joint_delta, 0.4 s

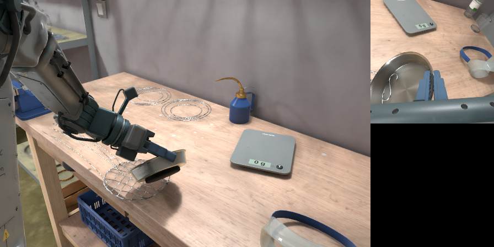R joints -33 11 9 127 107 -59 97, 487 135 133, 65 -49 -58, -26 -86 44, 5. Torso joints 462. Camera 62 -287 527, 67 58 -46, 65 -76 -1

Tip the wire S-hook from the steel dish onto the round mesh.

R476505518504483465448495
